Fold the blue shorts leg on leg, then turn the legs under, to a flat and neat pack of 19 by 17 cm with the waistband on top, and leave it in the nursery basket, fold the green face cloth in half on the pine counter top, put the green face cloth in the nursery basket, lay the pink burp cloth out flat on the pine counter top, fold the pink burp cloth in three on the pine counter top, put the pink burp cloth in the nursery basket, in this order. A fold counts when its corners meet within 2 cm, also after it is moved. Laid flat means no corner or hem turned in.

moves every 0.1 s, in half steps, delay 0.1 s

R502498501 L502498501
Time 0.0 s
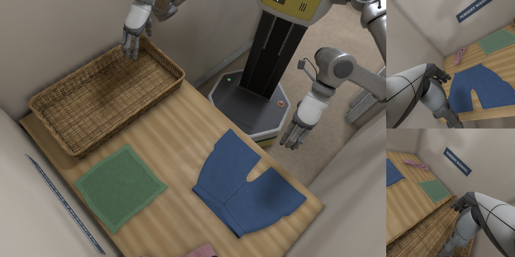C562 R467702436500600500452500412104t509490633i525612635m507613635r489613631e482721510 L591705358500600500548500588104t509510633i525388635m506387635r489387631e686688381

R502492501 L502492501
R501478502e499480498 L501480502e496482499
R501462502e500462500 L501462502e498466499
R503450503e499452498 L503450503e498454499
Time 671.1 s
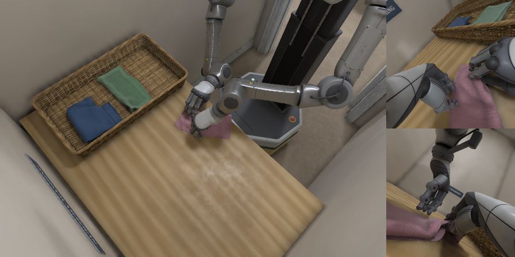C562 R515768406454561436458421455000t517541636i526554636m508554637r489552632e545712523 L525767388508599506592490537022t515468635i525429636m507430635r489430631e632701392

Rt503522492 L523478502500490500500i500501500
Rt503522492 L537480504500484500500
Rt503522492 L543482507500480500500
Rt503522492 L546486510500478500500
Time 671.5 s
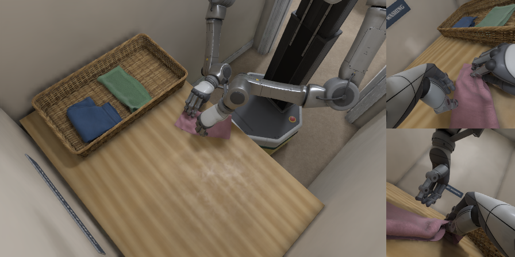C562 R515768406454561436458421455000t517541636i526554636m508554637r489552632e545712523 L531763389508599507588490546021t515468635i525430636m507430635r489430631e637703391

Rt503522492 L547492512499476498500
Rt503522492 L542496511499476498500
Rt503522492 L535498513500480500500
Rt503522492 L529498515500482500500
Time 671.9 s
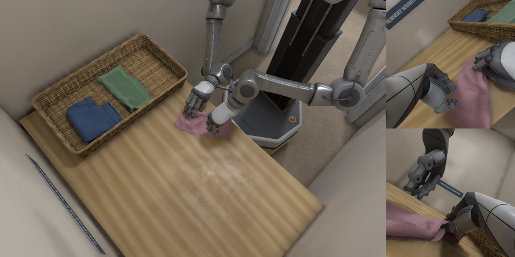C562 R515768406454561436458421455000t517541636i526554636m508554637r489552632e545712523 L540761391506599508579490560021t515468635i525430636m507430635r489430631e645707394

Rt503522492 L528500513499482498500e514510513
Rt503522492 L526500511499482498500e510510512
Rt503522492 L524502512500484500500e510512514
Rt503522492 L520504513500484500500
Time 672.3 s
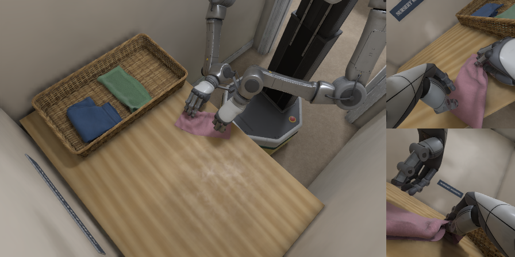C562 R515768406454561436458421455000t517541636i526554636m508554637r489552632e545712523 L545761393505599509571490570021t515468635i525430636m507430635r489430631e649710397

Rt503522492 L520504513500486500500
Rt503522492 L516504512500488500500
Rt503522492 L513504509499490498500
Rt503522492 L508502506499494498500
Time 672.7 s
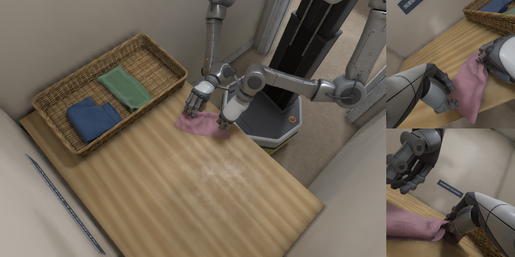C562 R515768406454561436458421455000t517541636i526554636m508554637r489552632e545712523 L549762395504599510563490577021t515468635i525430636m507430635r489430631e652713401

Rt503522492
Rt503522492
Rt503522492
Rt503522492
Rt503522492 L501504502
Rt503522492 L501512502
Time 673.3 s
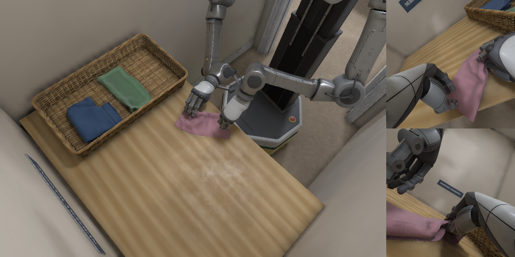C562 R515768406454561436458421455000t517541636i526554636m508554637r489552632e545712523 L550763396505599510562490578021t515468635i525430636m507430635r489430631e652713402

Rt503522492 L501520502
Rt503522492 L501522502
Rt503522492 L502522501
Rt503522492 L502522501
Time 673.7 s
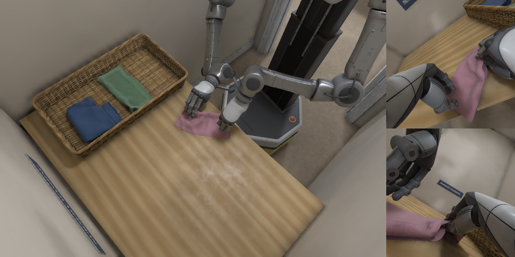C562 R515768406454561436458421455000t517541636i526554636m508554637r489552632e545712523 L549767396505599510562489578021t515468635i525430636m507430635r489430631e652714403

Rt503522492 L502520501
Rt503522492 L501516502
R504498505t503522492 L504510499500504500500
R507498509t503522492 L508504498501508502500
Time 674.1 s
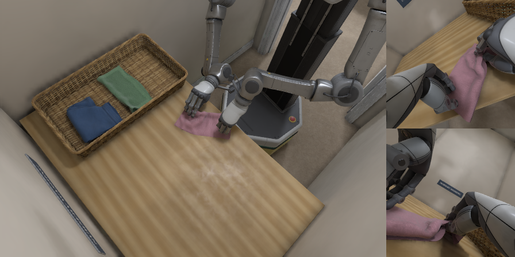C562 R515768406454561436458421455000t517541636i526554636m508554637r489552632e545712523 L550771396505599510562489578021t515468635i525430636m507430635r489430631e652715405

R509500510t503522492 L511500495500512500500
R509498510t503522492 L511500495500514500500
R510498512t503522492 L510500493500514500500e510486476
R510498514t503522492 L510500493500514500500
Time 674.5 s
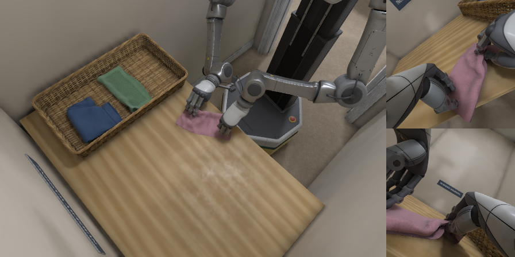C562 R516768408454561436458421455000t517541636i526554636m508554637r489552632e545712525 L551772395505599509568490573021t515468635i525431635m507431635r489430631e655714402

R510500514t503522492 L510498491500516500500
R510498514t503522492 L508498492500518500500
R513498515t503522492 L507500490500518500500
R513498515t503522492 L507500490500518500500
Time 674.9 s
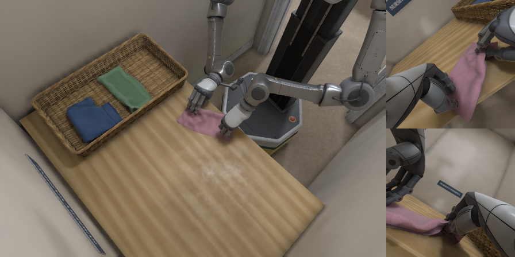C562 R518768410454561436458421455000t517541636i526554636m508554637r489552632e545713528 L553772393506599508576490564021t515468635i525431635m507431635r489430631e658711397

R513498515t503522492e496500507 L508498492500518500500i500499500
R511498516t503522492 L507498490500518500500
R511500516t503522492 L506500490500520500500
R513500517t503522492 L504498491500520500500
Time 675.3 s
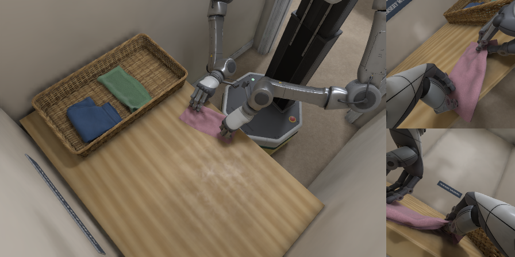C562 R520768413454561436458421455000t517541636i526554636m508554637r489552632e545714531 L554772390507599507584490553021t515468635i525431635m507431635r489430631e660707393

R513498517t503522492 L502498491502518499500m499499501
R513498515t503522492 L502500491500518500500
R511498516t503522492 L502498491500518500500
R511498516t503522492 L502498491500518500500m500499500
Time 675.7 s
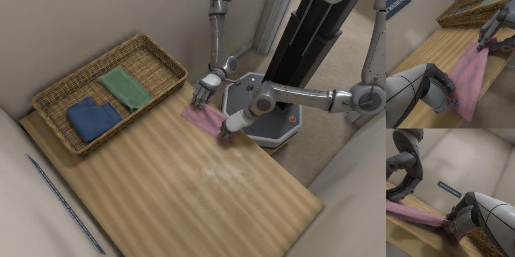C562 R523769417454561436458421455000t517541636i526554636m508554637r489552632e546715534 L555772388508599506591490541021t515468635i525431635m506431635r489430631e661704388

R511500516t503522492 L501500496500516500500
R511500516t503522492 L503500503500512500500
R513498515t503522492 L504498505500508500500
R510498514t503522492 L504498507m501499501
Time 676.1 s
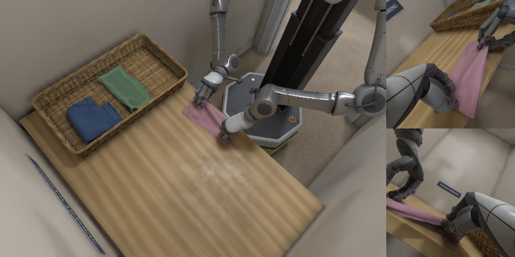C562 R525769420454561436458421455000t517541636i526554636m508554637r489552632e546715538 L555772387509599505595490530021t515468635i525431635m506431635r489430631e661701385

R510500512t503522492 L502500508500504500500
R510498512t503522492 L503500510500504500500
R508498512t503522492 L505500509500504500500
R507498510t503522492 L504500507500504500500
